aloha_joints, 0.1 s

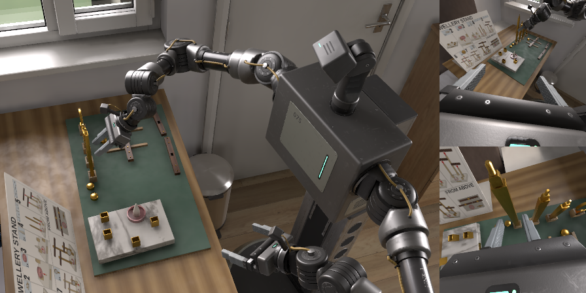R joints 42 61 -38 113 -68 -50 -56, 582 -445 174, 69 -15 -71, -21 -98 0, 39. L joints 88 67 -79 144 -34 -4 -89, 415 141 357, 33 -83 -46, -94 -30 -13, 110. Torso joints 798. Base. Camera 886 645 1503, -38 -53 -76, -87 49 9
[1.534, 1.167, -1.384, 2.511, -0.593, -0.074, -1.548, 1.00, 0.736, 1.060, -0.668, 1.965, -1.186, -0.870, -0.972, 0.35, 0.798, 0.000, 0.000, 0.000]

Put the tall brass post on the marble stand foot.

[1.534, 1.167, -1.384, 2.512, -0.593, -0.074, -1.547, 1.00, 0.736, 1.034, -0.669, 1.885, -1.103, -0.864, -1.094, 0.35, 0.798, 0.000, 0.000, 0.000]
